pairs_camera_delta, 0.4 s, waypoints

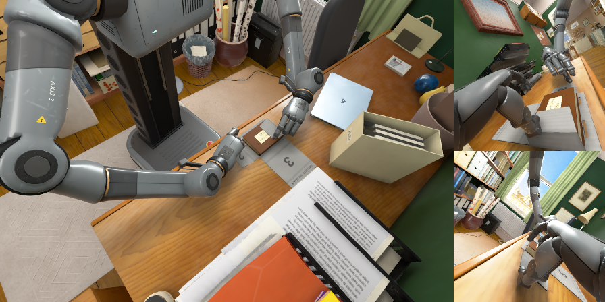R 18 -14 790, 21 1 98, 50 -86 -10, 40, tips 18 9 117, 27 86 118, 6 44 75, -13 41 66. L 172 -56 797, -41 81 42, 20 -37 91, 38, tips 17 -10 115, 27 -85 119, 6 -44 75, -13 -40 67. Base. Camera 1378, 8 -47 -88

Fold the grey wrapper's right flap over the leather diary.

R: position x=+13 y=-7 z=+4 rotation rx=+0.4 ry=+0.2 rz=+0.0 grip=+5 thumb thumb_x=-2 thumb_y=-5 thumb_z=+1 index index_x=+0 index_y=+0 index_z=+0 middle middle_x=+0 middle_y=+0 middle_z=+0 ring ring_x=+0 ring_y=+0 ring_z=+0 | L: position x=+0 y=+3 z=+10 rotation rx=-0.5 ry=-0.3 rz=+0.1 grip=+15 thumb thumb_x=-2 thumb_y=+15 thumb_z=+0 index index_x=+0 index_y=+0 index_z=+0 middle middle_x=+0 middle_y=+0 middle_z=+0 ring ring_x=+0 ring_y=-1 ring_z=-1
